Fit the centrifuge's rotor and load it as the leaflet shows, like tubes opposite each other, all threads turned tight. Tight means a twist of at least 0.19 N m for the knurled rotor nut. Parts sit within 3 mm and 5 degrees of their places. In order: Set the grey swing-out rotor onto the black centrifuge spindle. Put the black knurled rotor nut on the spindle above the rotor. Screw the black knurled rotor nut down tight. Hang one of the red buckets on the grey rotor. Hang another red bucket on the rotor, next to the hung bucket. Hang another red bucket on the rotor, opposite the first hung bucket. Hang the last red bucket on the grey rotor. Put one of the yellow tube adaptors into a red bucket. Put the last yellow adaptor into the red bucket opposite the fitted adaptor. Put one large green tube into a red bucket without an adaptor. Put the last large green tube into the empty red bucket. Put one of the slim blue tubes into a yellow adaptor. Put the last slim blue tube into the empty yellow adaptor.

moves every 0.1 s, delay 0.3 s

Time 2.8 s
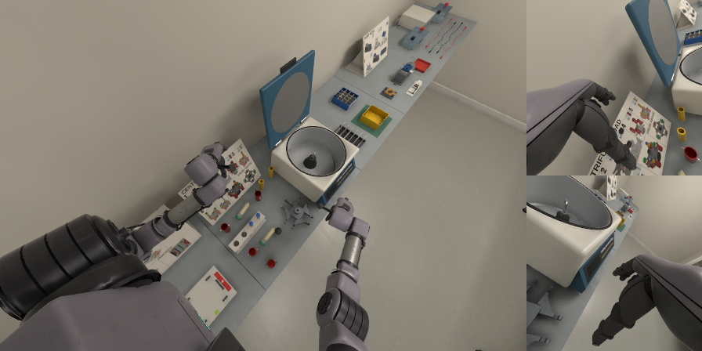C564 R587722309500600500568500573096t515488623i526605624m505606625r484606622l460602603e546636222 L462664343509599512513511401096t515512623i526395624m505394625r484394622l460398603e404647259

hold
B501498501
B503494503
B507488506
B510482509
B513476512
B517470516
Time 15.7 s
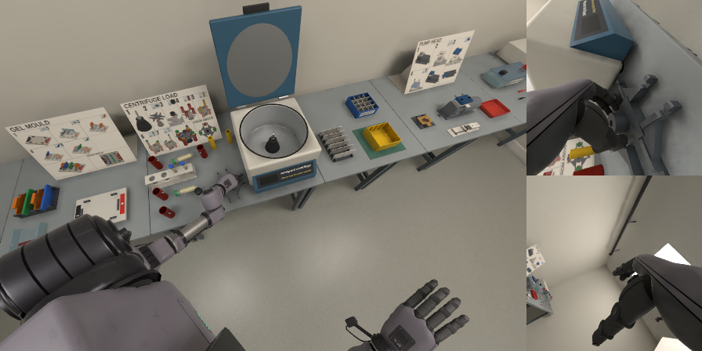C565 R596635230591524535501417556096t515488623i526605624m505606625r484606622l460602603e510641128 L452723345467582547418499443046t515484624i523422625m505422625r489460566l473462559e408650249

Lt500496500i500505500m500505500
Lt500496500i500505500m500505500
Lt500496500i500505500m500505500
Lt500501500i500499500m500505500
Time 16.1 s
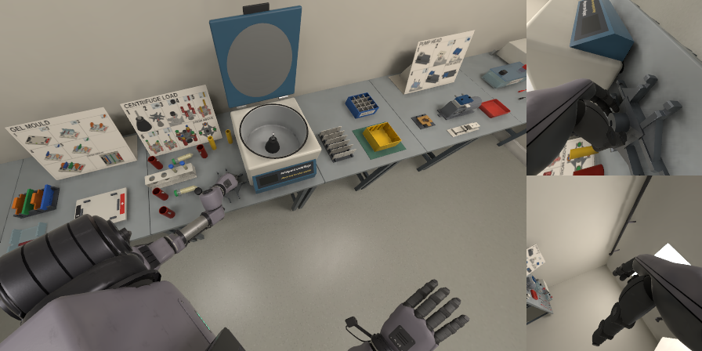C565 R596635230591524535501417556096t515488623i526605624m505606625r484606622l460602603e510641128 L452723345467582547418499443035t515478624i523428625m505429625r489460566l473462560e408650249

Lt501486497i500506499m500506498r500500498l500500499
Lt503471490i499514496m500512494r500500497l500500497
Lt503468488i499515495m500514493r500500497
Lt502473491i499513496m500513495r500500497l500500497
Lt503472490i499515496m500515494r500500497l500500498
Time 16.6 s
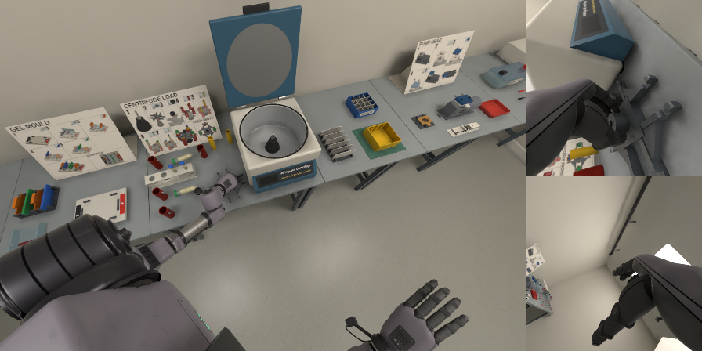C565 R596635230591524535501417556096t515488623i526605624m505606625r484606622l460602603e510641128 L452723345467582547418499443030t515477624i522431625m505433626r489460566l473462559e408650249

Lt503471490r500500497l500500498
Lt503470489i499516495r500500497l500500498
L499499501t503469488m500516493r500499497l500499498
L497492503t503468488i499517495m500517493r500499497l500499498
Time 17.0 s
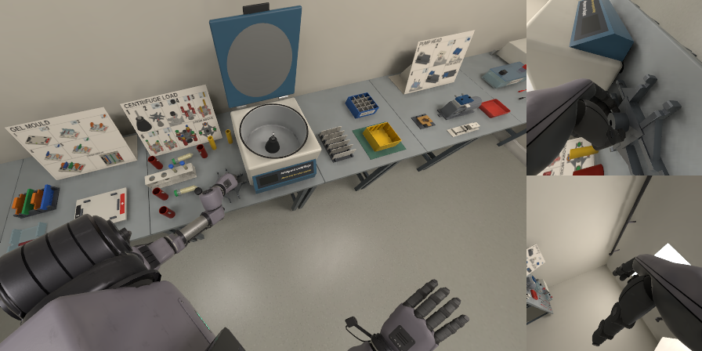C565 R596635229591524535501417556096t515488623i526605624m505606625r484606622l460602603e510641128 L452723345467582547418499443027t515474624i522432625m505433625r489460561l473462555e408650249

L495482505t503466487i499518495m500518493l500499498
L495468508t504463484i498520493m500520491r500499498l500499498
L497455507t504461483
L500447505r500499499l500499499
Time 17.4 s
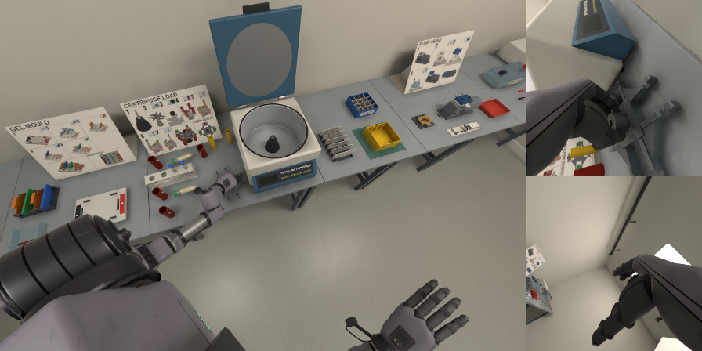C565 R596635229591524535501417556096t515488623i526605624m505606625r484606622l460602603e510641128 L451722346467582546418499442026t515474624i522432625m505433625r488459557l473461553e407650249

L502443503r500499499
L504443503
L504443503
L504445504
